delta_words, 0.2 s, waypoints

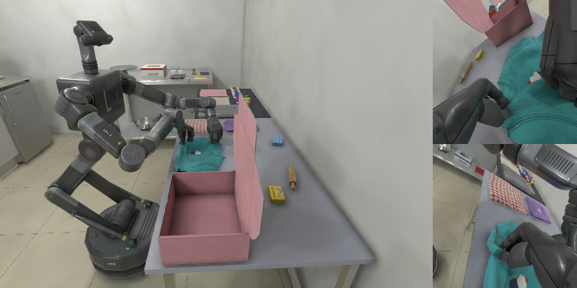R -185 587 1163, 0 100 0, 40 0 92, 2, tips 14 36 125, 22 52 126, 1 52 126, -13 47 121, -28 49 110. L -26 589 1167, 0 100 0, -36 0 93, 1, tips 17 -33 125, 21 -50 126, 6 -49 125, -13 -48 122, -28 -49 109. Base. Camera 635, 0 46 89, 100 0 0

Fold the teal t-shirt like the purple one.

R left 2 up 1 tipaway 0 close 2t507547474i496474487m504487492r501495497l500500500 L up 3 tipaway 0 close 1t505457477i497525487m499512493r500500500l500500500 B500500500
